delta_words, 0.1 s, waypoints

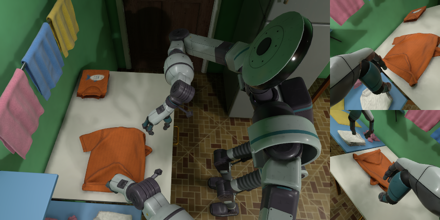R -18 1028 630, -1 100 0, -95 -1 -31, 50, tips 21 23 153, 30 93 155, 6 93 154. L -153 1033 326, -2 100 1, 89 3 -46, 50, tips 21 -23 153, 30 -93 155, 6 -93 154. Base. Camera 1963, 1 81 59, 100 -1 0

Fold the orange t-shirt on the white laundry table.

R right 1 away 5 tipaway 0 open 1t500500500m500499500 L right 19 near 2 tipaway 0 open 1t500500500i500500499 B500500500
